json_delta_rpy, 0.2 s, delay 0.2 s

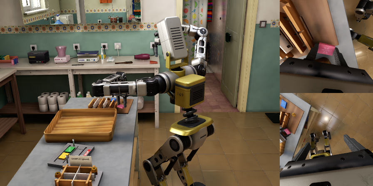R 356 -190 363, 0 0 -100, 0 -100 0, 110. L 381 187 60, 0 0 -100, -99 -15 0, 50. Base. Camera -1089 1285 831, 71 -61 -35, -66 -75 -3

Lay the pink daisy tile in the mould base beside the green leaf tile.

{"left": {"position": {"x": -17.8, "y": 35.4, "z": 6.9}, "rotation": {"roll": -0.1, "pitch": 0.2, "yaw": 7.8}, "grip": 0.40}}
